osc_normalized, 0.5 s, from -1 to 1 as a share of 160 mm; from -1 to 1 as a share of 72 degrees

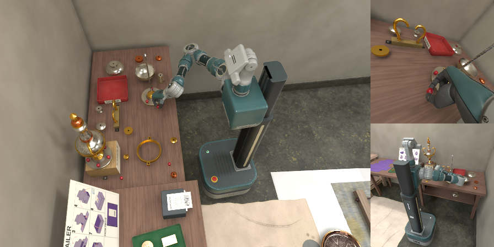R 448 -222 780, 10 10 -99, 72 -70 0, 5, tips 15 33 124, 15 60 126, 7 45 63, -10 43 56, -22 42 51. Base. Camera 458 756 2165, -9 -51 -86, -98 18 0

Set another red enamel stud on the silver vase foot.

[-0.136, -0.649, 0.068, 0.000, 0.000, -0.096, 1.00, 0.000, 0.000, 0.000, 0.000, 0.000, 0.000, 0.000, 0.000, 0.000, 0.000, 0.000, 0.000, 0.000, 0.000, 0.000, 0.000, 0.000, 0.000]
